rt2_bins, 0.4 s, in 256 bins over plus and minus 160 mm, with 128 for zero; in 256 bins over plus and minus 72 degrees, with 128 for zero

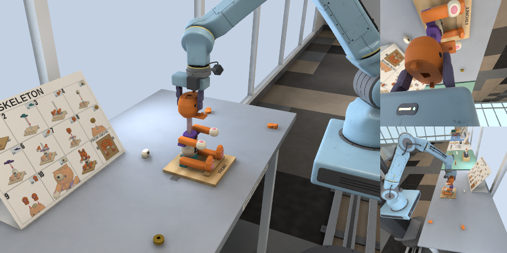R 516 266 207, 0 1 -100, -100 0 0, 55. Camera 103 1110 599, 41 -80 -44, -89 -46 0

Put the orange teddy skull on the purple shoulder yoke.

0 128 128 91 128 128 128 97
